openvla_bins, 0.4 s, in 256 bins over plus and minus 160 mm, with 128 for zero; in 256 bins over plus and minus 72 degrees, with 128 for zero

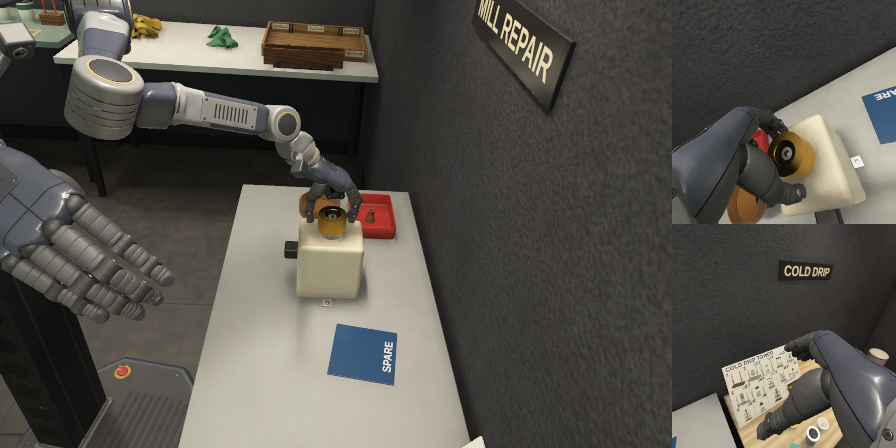R -179 30 435, 54 56 63, 60 27 -76, 96, tips 15 -12 123, 21 106 124, 4 106 125, -13 107 122, -28 104 102. L -11 -17 1033, -8 80 59, -98 6 -21, 71, tips 15 -4 124, 24 -90 126, 6 -90 125, -10 -40 66, -21 -39 59. Base. Camera 800, 7 -80 -60

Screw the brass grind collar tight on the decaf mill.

128 128 128 128 128 128 255 128 128 128 128 128 128 128 128 128 128 128 128 128 128 128 129 129 127 131 97 104 189 128 128 128 128 128 128 128 128 128 128 128 128 128 128 128 128 128 128
